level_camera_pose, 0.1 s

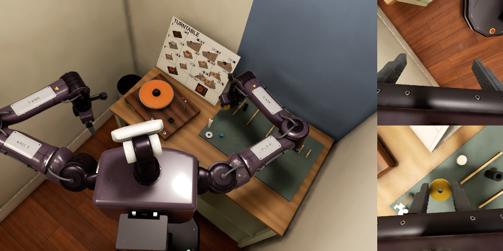R 259 1173 747, -7 97 23, 95 0 30, 36. L -363 1105 599, 0 100 0, 32 0 -95, 110. Base. Camera 1293, 5 88 47, 100 -6 0
R565793437493597523595500530036 L409776400500600500532500405110 B500500500

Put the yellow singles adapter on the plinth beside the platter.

R552791441489597522590500543027
